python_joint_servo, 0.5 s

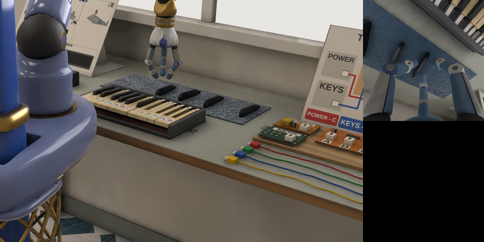R joints -13 47 -38 89 32 57 -114, 562 -116 79, -2 -1 -100, 19 98 -1, 28, tips 0 -22 147, 19 11 147, -19 11 147. Torso joints 515. Base. Camera -1140 -750 611, 89 29 -35, 33 -94 5
arm.servo_j([-0.221, 0.816, -0.669, 1.552, 0.555, 0.991, -1.989])
arm.gripper.move(0.028)
arm.move_thumb(0.000, -0.022, 0.147)
arm.move_index(0.019, 0.011, 0.147)
arm.move_middle(-0.019, 0.011, 0.147)
torso.move(0.515)
base.move(0.000, 0.000, 0.000)

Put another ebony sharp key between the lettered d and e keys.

arm.servo_j([-0.188, 0.916, -0.623, 1.427, 0.579, 0.984, -1.958])
arm.move_thumb(0.000, -0.022, 0.146)
arm.move_index(0.019, 0.012, 0.147)
